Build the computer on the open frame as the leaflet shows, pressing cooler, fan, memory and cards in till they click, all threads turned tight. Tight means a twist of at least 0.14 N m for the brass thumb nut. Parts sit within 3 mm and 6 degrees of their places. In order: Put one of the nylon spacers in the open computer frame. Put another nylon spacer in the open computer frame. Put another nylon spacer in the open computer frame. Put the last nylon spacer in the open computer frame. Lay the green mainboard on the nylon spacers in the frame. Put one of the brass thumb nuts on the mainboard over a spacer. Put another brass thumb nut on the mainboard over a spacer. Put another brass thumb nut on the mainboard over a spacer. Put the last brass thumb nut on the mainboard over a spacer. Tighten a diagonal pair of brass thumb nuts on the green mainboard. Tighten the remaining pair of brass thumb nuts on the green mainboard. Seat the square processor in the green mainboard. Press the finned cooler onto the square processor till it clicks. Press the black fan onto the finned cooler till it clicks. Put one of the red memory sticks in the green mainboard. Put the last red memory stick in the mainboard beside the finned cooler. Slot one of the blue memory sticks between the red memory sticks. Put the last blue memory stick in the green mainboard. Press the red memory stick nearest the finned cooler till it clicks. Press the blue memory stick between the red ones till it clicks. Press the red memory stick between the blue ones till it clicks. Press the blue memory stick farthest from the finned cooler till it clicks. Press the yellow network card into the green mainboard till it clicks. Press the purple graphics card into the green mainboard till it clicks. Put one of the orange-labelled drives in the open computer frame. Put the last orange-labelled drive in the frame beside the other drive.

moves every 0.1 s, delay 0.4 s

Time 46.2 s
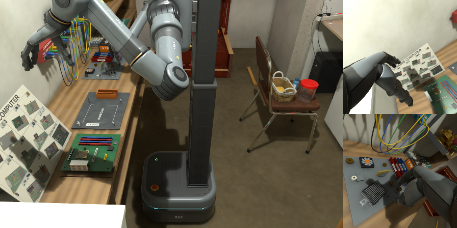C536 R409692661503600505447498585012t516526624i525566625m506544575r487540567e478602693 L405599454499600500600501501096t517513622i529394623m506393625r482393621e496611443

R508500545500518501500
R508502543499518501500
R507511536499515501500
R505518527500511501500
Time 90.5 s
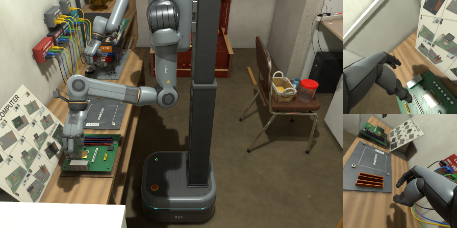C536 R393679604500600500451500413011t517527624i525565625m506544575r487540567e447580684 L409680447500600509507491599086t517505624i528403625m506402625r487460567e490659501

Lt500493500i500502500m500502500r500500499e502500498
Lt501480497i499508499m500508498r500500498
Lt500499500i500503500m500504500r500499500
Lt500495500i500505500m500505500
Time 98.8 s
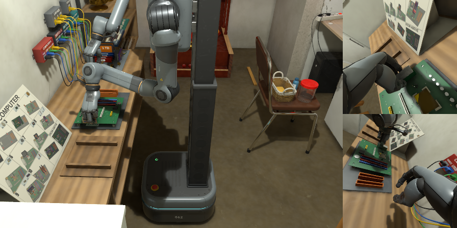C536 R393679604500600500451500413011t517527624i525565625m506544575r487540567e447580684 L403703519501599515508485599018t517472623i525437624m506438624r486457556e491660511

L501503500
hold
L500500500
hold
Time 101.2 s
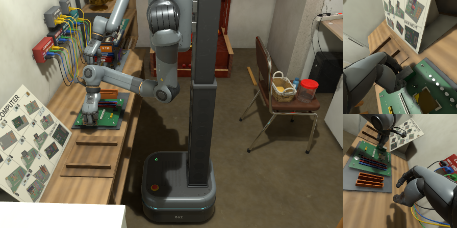C536 R393679604499600500451500413011t517527624i525565625m506544575r487540567e447580684 L403706519501599515508485599018t517472623i525437624m506438624r486457556e491660511

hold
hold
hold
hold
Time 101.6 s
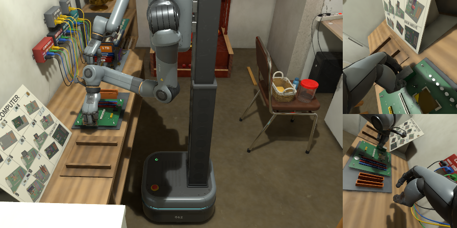C536 R393679604499600500451500413011t517527624i525565625m506544575r487540567e447580684 L403706519501599515508485599018t517472623i525437624m506438624r486457556e491660511

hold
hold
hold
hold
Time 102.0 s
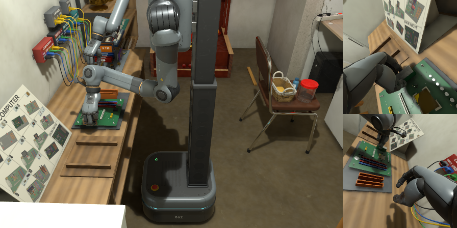C536 R393679604499600500451500413011t517527624i525565625m506544575r487540567e447580684 L403706519501599515508485599018t517472623i525437624m506438624r486457556e491660511

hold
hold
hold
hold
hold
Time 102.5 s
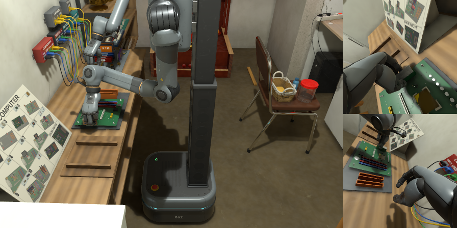C536 R393679604499600500451500413011t517527624i525565625m506544575r487540567e447580684 L403706519501599515508485599018t517472623i525437624m506438624r486457556e491660511

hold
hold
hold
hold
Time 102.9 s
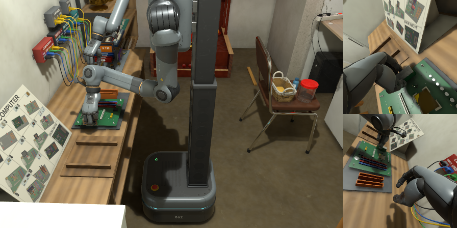C536 R393679604499600500451500413011t517527624i525565625m506544575r487540567e447580684 L403706519501599515508485599018t517472623i525437624m506438624r486457556e491660511

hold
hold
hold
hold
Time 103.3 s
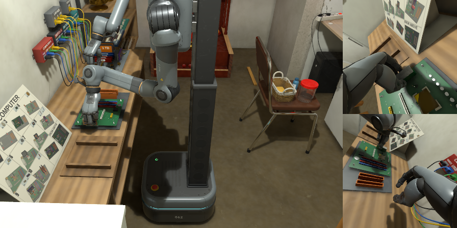C536 R393679604499600500451500413011t517527624i525565625m506544575r487540567e447580684 L403706519501599515508485599018t517472623i525437624m506438624r486457556e491660511

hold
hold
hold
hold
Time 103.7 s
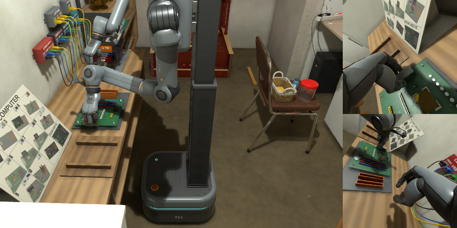C536 R393679604499600500451500413011t517527624i525565625m506544575r487540567e447580684 L403706519501599515508485599018t517472623i525437624m506438624r486457556e491660511

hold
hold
Lt506457478m500518492
hold
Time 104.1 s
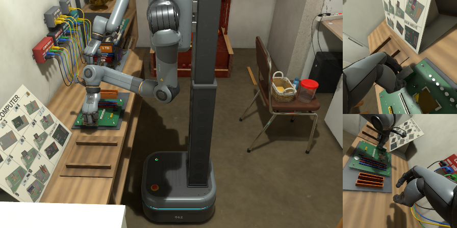C536 R393679604499600500451500413011t517527624i525565625m506544575r487540567e447580684 L403706519501599515508485599018t517472623i525437624m506438624r486457556e491660511

hold
hold
Ri500501501
Rt500493501i501509502
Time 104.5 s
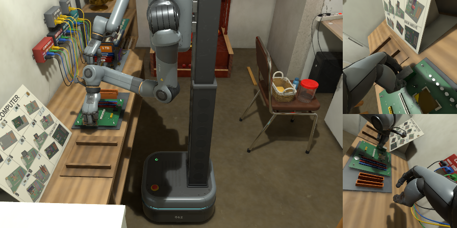C536 R393679604499600500451500413011t517527624i525565625m506544575r487540567e447580684 L403706519501599515508485599018t517472623i525437624m506438624r486457556e491660511

Rt499479501i502523502
Rt500467499i503533499
Rt500468497i503529497
Rt501479497
Ri501507498
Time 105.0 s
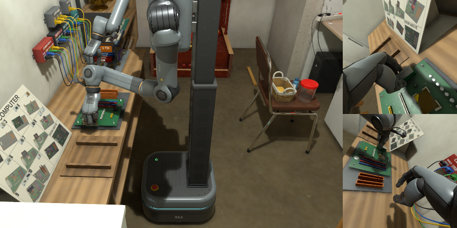C536 R393679604499600500451500413013t517526624i525568626m506544575r487540567e447580684 L403706519501599515508485599018t517471623i525437624m506438624r486457556e491660511

hold
hold
hold
hold
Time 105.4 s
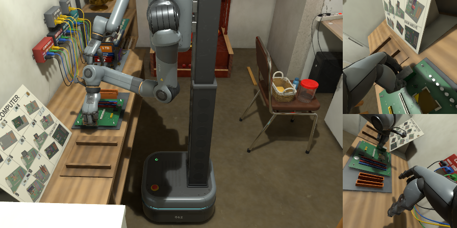C536 R393679604499600500451500413067t517490623i529603624m506544575r487540567e447580684 L403706519501599515508485599018t517471623i525437624m506438624r486457556e491660511

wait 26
L500501500500500500500t506460481i498520492m500516493
Lt502481494i499509497m500508497
Lt500501500i500499500m500500501
Lm500499500
Lt500501500i500498500m500498500
Lt500501499i500498500m500498499
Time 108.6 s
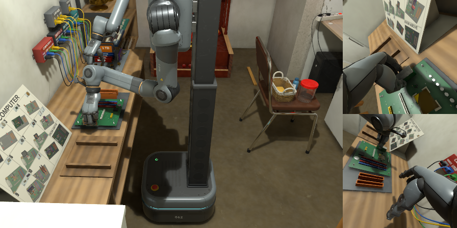C536 R393679604499600500451500413070t517488622i529605624m506544575r487540567e447580684 L403706519501599514508486599018t517472623i525437624m506438624r486457556e491660511

Lt500503499i500496500m500496500
Lt500509499i501490500m500490500r500502504
Lt500508500r500503506
Lt500504500i500495500r500502508
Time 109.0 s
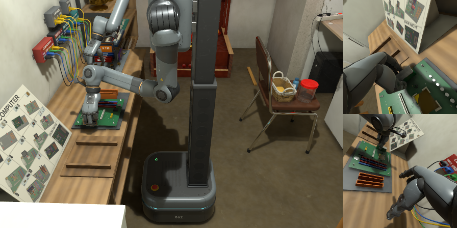C536 R393679603499600500451500413070t517488622i529605624m506544575r487540567e447580684 L403706519501599515508485599023t516475624i525435624m506436624r486457556e491660511

Rt500505501i500499500 Lt500500501
R500499505500503500500t499512501i499494501 L500496500r500500504
R501500511500508500500t500515499i499489501 L500489500
R503500518500512500500t500514495i499485499 L502481497
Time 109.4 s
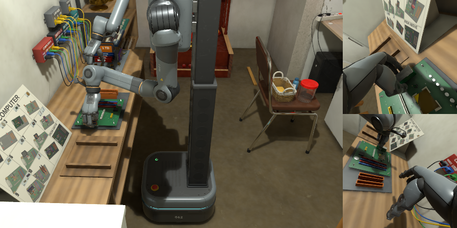C536 R393679604499600500451500413070t517488622i529605624m506544575r487540567e447580684 L403706519501599515508485599040t516482623i526425624m506426624r487460561e491660511

R503500524500516500500t500513488i499487495 L504474494r500500501
R503500527500518500500t500512486i499488488 L511475483499500500500e508499489
R503500528500519500500t500511490i499489486 L518481471498500500500
R503500527500519500500t500510495i499490490 L524488462
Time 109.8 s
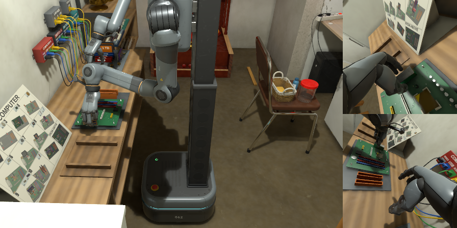C536 R393679607500600500444500417052t517501623i528596625m506544575r487540567e450581686 L403703518501599515508485599040t516482624i526425624m506425624r487460566e491660511

R502500527500519500500t500503498i499491495 L527492457498500500500
R502500527500518500500t500504499i500497499 L528493455
R502500528500518500500t500499500 L528493455498500500500e533489479
R502501528500519500500t500502500i500498500m500500499r500500499 L528494456498500500500e532487479
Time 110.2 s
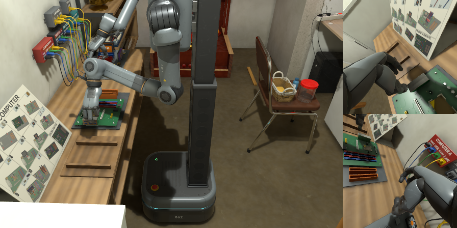C536 R394679618500600500424500435027t517517609i527578611m506544575r487540567e461583691 L408694510500599514508486599040t516482624i526425624m506425624r487460567e495659507

R502501527500519500500t500501500m500499500r500499500 L528494456498500500500e532486482
R503500528500519500500t500500499m500500499r500499500 L528493455497500500500e532484485
R503500528500519500500t500499500m500500501r500500501 L528493456e531482488
R502500528500519500500t500501500i500499500m500501500 L528493456498500499500e530480490
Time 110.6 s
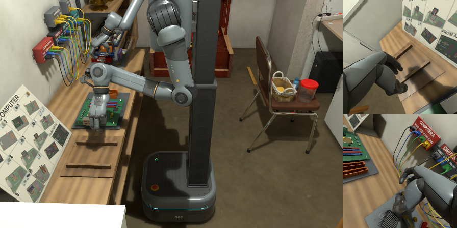C536 R395679630500600500409500458021t517520608i526573609m506544575r487540567e469582693 L420691490500599511508489599040t516482624i526425624m506425624r487460567e509656499

R502500528500518500500t500503500i500497499m500500498r500501498 L528494456497499499500e529480492
R502500528501518500500t500501500i500501500m500500499r500500499 L528494456497499500500e528479493
R502501527501519500500i500501500m500500501r500500501 L528494456498500500500
R502500527500519500500r500500501 L528493456498500500500
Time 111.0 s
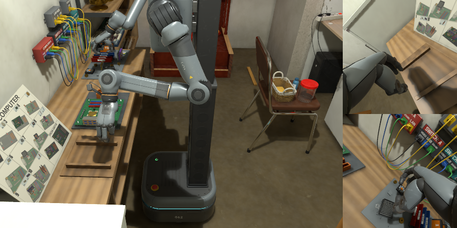C536 R396679642500600499401500485020t517521607i526571609m506544575r487540567e475579694 L433688471500600509508491599040t516482624i526425624m506425624r487460567e523649492

R503500528500519500500 L528493456497500500500
R502501528500518500500 L527493457e519481497
R502502528501518500500 L528493456498500500500e517481496
R502508526501518500500 L528493456497500500500e515482497
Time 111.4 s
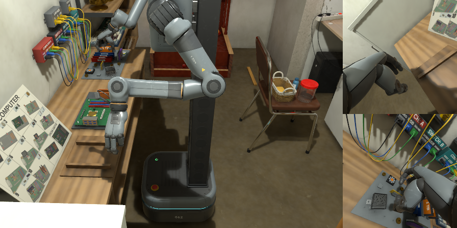C536 R397679654500600500401500513018t517522607i526570609m506544574r487540567e478576694 L445685452501600506508494599040t516482624i526425624m506425624r487460567e535640489

R502516525500517500500 L528493455
R502527518500512500500 L526494458498500500500e506494503
R501534510500506500500 L524494463498500500500e501502507
R500539503500503500500 L519495471498499500500e498506508
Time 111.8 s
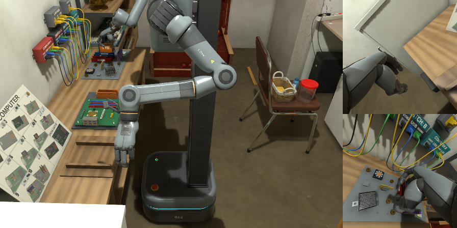C536 R398680666500600500408500540019t517522607i526570609m506544575r487540567e479574694 L457682433501600503508497600040t516482624i526425624m506425624r487460567e544632488

R500538501 L512497481498499500500e495510508
R500531500 L506499490e495509507
R500522499
R500511499
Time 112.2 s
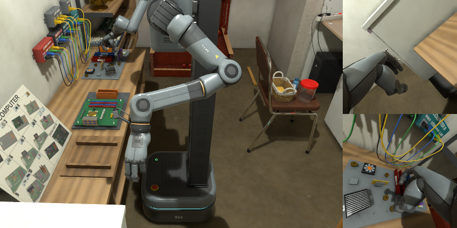C536 R398692673500600499415500553019t517522607i526570609m506544575r487540567e477581694 L468679415501600501508499600040t516482624i526425624m506425624r487460567e547628489

hold
hold
hold
hold
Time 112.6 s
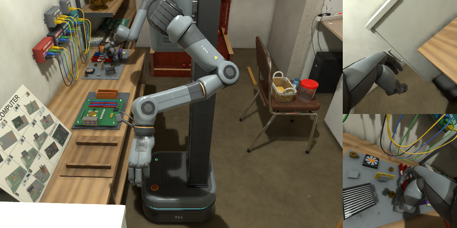C536 R398704673500600499416500554019t517522607i526570609m506544575r487540567e473592694 L470679412500600500508500600040t516482624i526425624m506425624r487460567e545631491

R501506500501500500500
R501513500
R501520499
R500522499501499501500e493517496
R500518500
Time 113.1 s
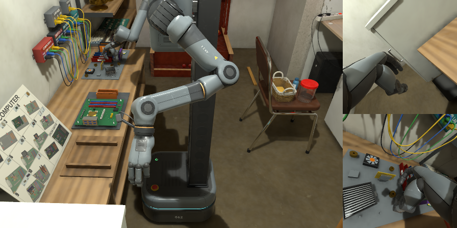C536 R398704673500600499416500554019t517522607i526570609m506544575r487540567e473593694 L470679412500600500508500600040t516482624i526425624m506425624r487460567e545631491

R499512500500500500500
hold
R500502500
R500500500
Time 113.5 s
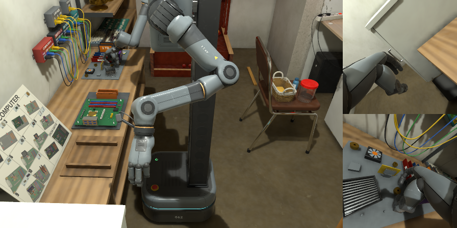C536 R398713673499600501415499553019t517522607i526570609m506544575r487540567e471599693 L470679412500600500508500600040t516482624i526425624m506425624r487460567e545631491

Rt500505500i500495500
hold
hold
Ri500495500
Rt500501500
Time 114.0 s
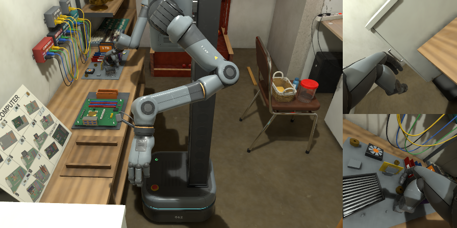C536 R398715673499600501416499554019t517522607i526570609m506544575r487540567e471601692 L470679412500600500508500600040t516482624i526425624m506425624r487460567e545631491

Rt500502500i500495500
Rt500501500i500500501
Rt500502499i500498499m500500499
Rt501505498i500495497m500500497r500500497
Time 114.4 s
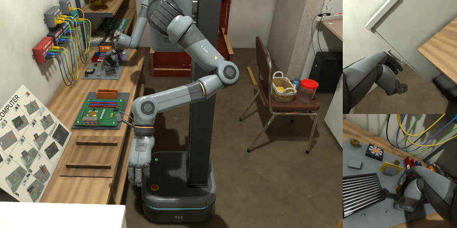C536 R398715673499600501416499554011t517527607i526565609m506544575r487540567e471601692 L470679412500600500508500600040t516482624i526425624m506425624r487460567e545631491

Rt501507497i499492496
Rm500500497r500500497
Rt501508498i499492497m500500497r500500497
Ri499491496m500500497r500500497
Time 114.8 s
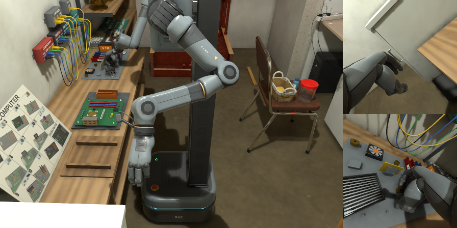C536 R398715673499600501416499554009t517528607i525562609m506544575r487540567e471601692 L470679412500600500508500600040t516482624i526425624m506425624r487460567e545631491

Rt502509497m500500497r500500497
Ri499490496m500500497r500500497
R500497500t502510496i499490495m500500497
R500491500m500500497r500501498
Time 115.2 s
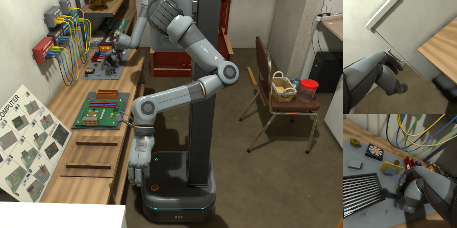C536 R398715673499600501416499554007t517529607i525561609m506544571r487541563e471601692 L470679412500600500508500600040t516482624i526425624m506425624r487460567e545631491

R500484500
R501480498t503510496m500500497r500501498
R501479496500499500500m500501498r500501498
R502479491r500501499
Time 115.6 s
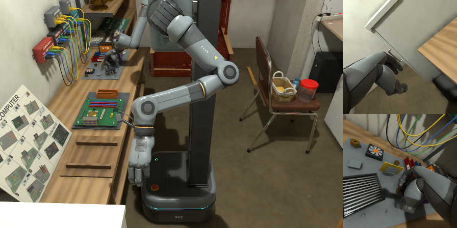C536 R398715673499600501416499554007t516529607i525561609m506544567r487541559e471601692 L470679412500600500508500600040t516482624i526425624m506425624r487460567e545631491

R503482481500497500500
R506487469500495500500
R508493458500494500500
R509497450500493500500e492513497
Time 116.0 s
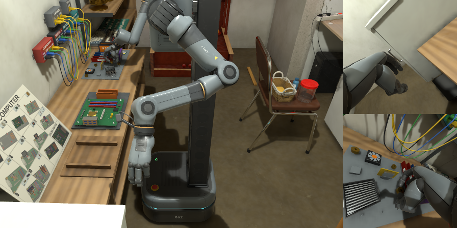C536 R399707672499600501415499553007t515529607i525561609m506545564r487542557e472595693 L470679412500600500508500600040t516482624i526425624m506425624r487460567e545631491

R510499447500492500500e489518495
R510500445500491500500e488521494
R510501446500491499500
R510500446499492499500
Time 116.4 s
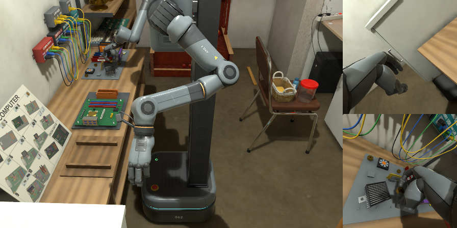C536 R401701659499600501412499548007t515529607i525561609m506545563r486542557e473594694 L470679412500600500508500600040t516482624i526425624m506425624r487460567e545631491

R510499446499492500500
R511500445500492500500e483529484
R510500446500492500500t504510497i499489494e481529481
R510500445500491500500e482530478
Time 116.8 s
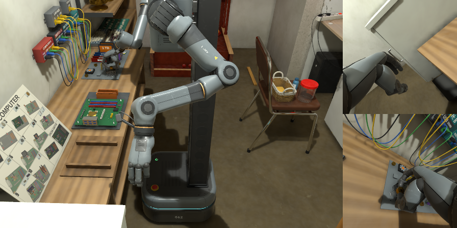C536 R405701636499600501407499536007t515529607i525561609m506545563r486542557e468603691 L470679412500600500508500600040t516482624i526425624m506425624r487460567e545632491

R510500446500491500500e483531475
R510500446499492500500e483530472
R510500446499492499500e482528469
R510499446500492499500e482526466
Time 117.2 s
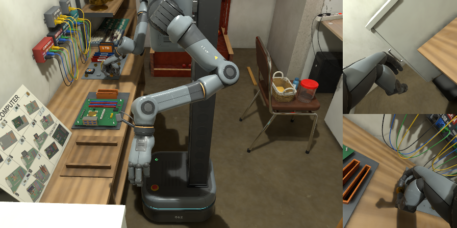C536 R410701613499600500403499525007t516529607i525561609m506545563r486542557e461615684 L470679412500600499508501600040t516482624i526425624m506425624r487460567e545631491

R510499445500492500500e483525463
R510500446500491500500e485522461
R511500446500491500500e487520459
R511499446499492500500e488517457
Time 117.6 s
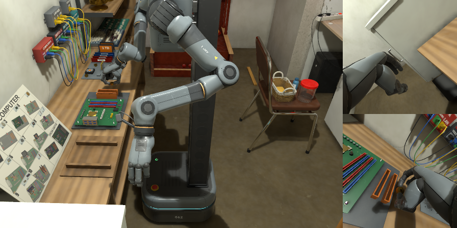C536 R414701590500600500401500513007t516529608i525561609m506545563r486542557e453628673 L470679412500600500508500600040t516482624i526425624m506425624r487460567e545632491

R510499447499492500500t504512495i499488493e489514457
R510499446499492500500e491512455
R510499446500491500500e493509454
R510499446500491500500e495506454
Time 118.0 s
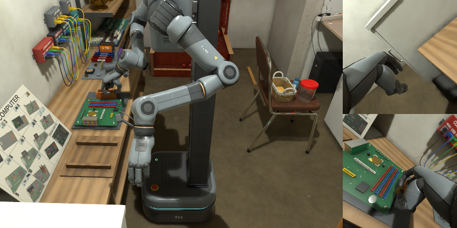C536 R419701566500600501400500500007t516529608i525561609m506545563r486542557e447638655 L470679412501600499508500600040t516482624i526425624m506425624r487460567e545631491

R510500448499492500500e497504455
R510502451499493500500e500502458
R507505464499494500500e502501468
R504509481e502501483
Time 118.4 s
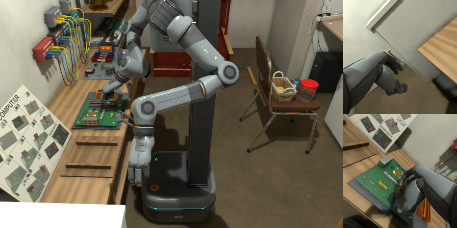C536 R423701543500600500401500488007t517529608i525561609m506545563r486542557e443643636 L470679412500600499508500600040t516482624i526425624m506425624r487460567e545631491

R501509494
R500505500
hold
hold
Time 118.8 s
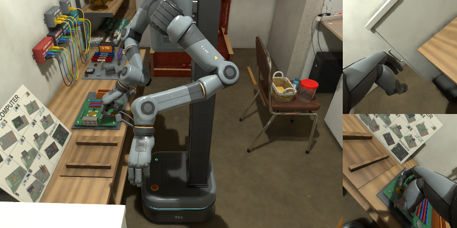C536 R427702522500600500403500477007t517529608i525561609m506545563r486542557e442645618 L470679412500600500508500600040t516482624i526425624m506425624r487460567e545631491

hold
R500502499
R499505499
R500506499
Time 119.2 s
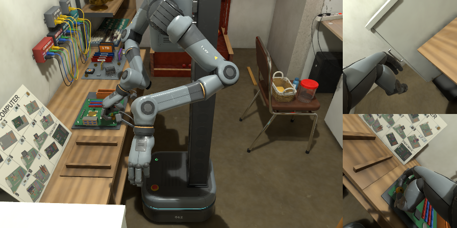C536 R427704521500600500403500477007t517529608i525561609m506545563r486542557e443645617 L470679412500600500508500600040t516482624i526425624m506425624r487460567e545632491

R500505500
R500503500
hold
hold
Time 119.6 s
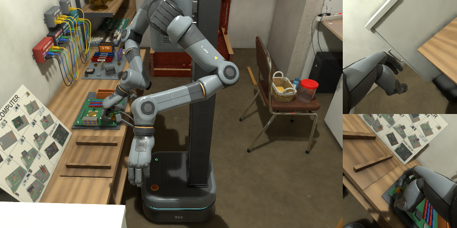C536 R427705520500600499403500477007t517529608i525561609m506545563r486542557e443645616 L470679412500600500508500600040t516482624i526425624m506425624r487460567e545632491

hold
hold
R500501500
R500503500
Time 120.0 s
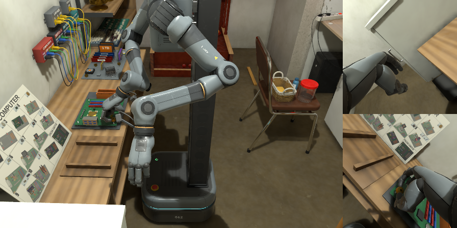C536 R427707520500600499403500477007t517529608i525561609m506545563r486542557e444645616 L470679412500600500508500600040t516482624i526425624m506425624r487460567e545632491

R500504499
R500504500
R501505500
R501505500
R501503500
hold
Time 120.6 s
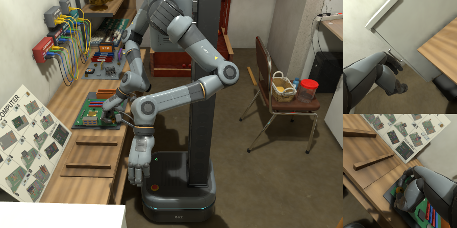C536 R427708520500600500403500477007t517529607i525561609m506545563r486542557e444646616 L470679412500600500508500600040t516482624i526425624m506425624r487460567e545632491

R501500500
hold
Rt502509497i499491495
Rt501503499i500497498
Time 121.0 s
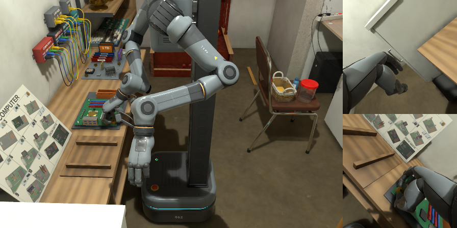C536 R427710520500600499403499477007t517529608i525561609m506545563r486542557e444646616 L470679412501600500508500600040t516482624i526425624m506425624r487460567e545632491

Rt500499500i500501500
Rt500498500i500501500
Rt500498500i500502500
Rt500497500i500502500
Rt500495500i500507500m500500502r500499502
Rt500497500m500499505r500499505
Rm500500506r500499505
Ri500501500m500500506r500499506
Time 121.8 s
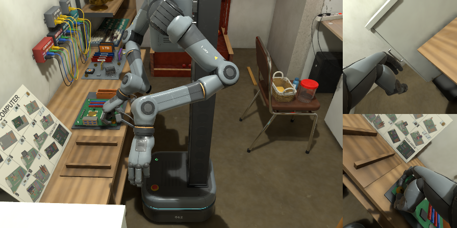C536 R427710520500600499403500477011t517527608i525563609m506545563r486542557e444646616 L470679412500600500508500600040t516482624i526425624m506425624r487460567e545632491

R500499500m500500506r500499505
R500493500r500499504
R500487502m500499503
R499481510501500501500
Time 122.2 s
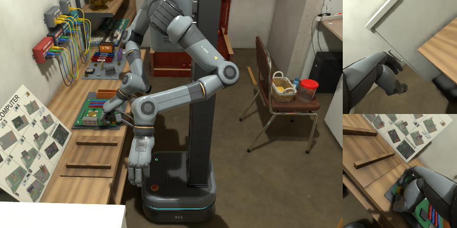C536 R427710520500600499403500477017t517523608i526569609m506545569r487541561e444646616 L470679412500600500508500600040t516482624i526425624m506425624r487460567e545632491

R498480520502500501500t500499500i500501500e491495518
R496487535503500501500e491493529
R494496548505500502500e494493539
R493500554505500502500e497492544
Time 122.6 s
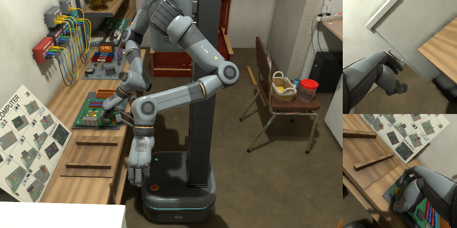C536 R427706521500600499403500477017t517523608i526569609m506544574r487540566e444646616 L470679412500600500508500600040t516482624i526425624m506425624r487460567e545632491

R493501555505500502500e499490545
R494501555505500503500e500487544
R494502555505501503500e502485543
R493502555505501502500e504482543
